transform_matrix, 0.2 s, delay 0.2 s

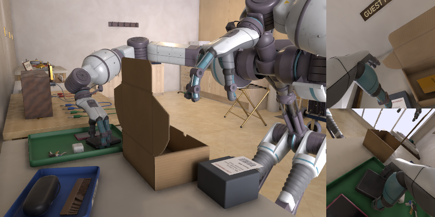R 700 -343 24, 1 1 -100, -6 100 1, 87, tips 21 4 153, 30 111 155, 6 111 154. L 613 163 270, 14 0 -99, -99 1 -14, 119, tips 22 14 152, 30 -130 154, 6 -130 154. Base. Camera 1106 616 387, -59 -78 -23, -80 60 0
right matrix: -0.998 -0.057 0.010 0.700 -0.057 0.998 0.009 -0.343 -0.011 0.009 -1.000 0.024; gripper: 0.087; thumb: 0.021 0.004 0.153; index: 0.030 0.111 0.155; middle: 0.006 0.111 0.154
left matrix: -0.010 -0.990 0.143 0.613 -1.000 0.010 -0.003 0.163 0.002 -0.143 -0.990 0.270; gripper: 0.119; thumb: 0.022 0.014 0.152; index: 0.030 -0.130 0.154; middle: 0.006 -0.130 0.154
base: 0.000 0.000 0.000

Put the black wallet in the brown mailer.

right matrix: -0.998 -0.057 0.007 0.699 -0.057 0.998 0.012 -0.344 -0.007 0.012 -1.000 0.047; gripper: 0.071; thumb: 0.022 0.020 0.154; index: 0.030 0.104 0.156; middle: 0.006 0.105 0.154
left matrix: -0.010 -0.990 0.142 0.614 -1.000 0.010 -0.003 0.163 0.002 -0.142 -0.990 0.270
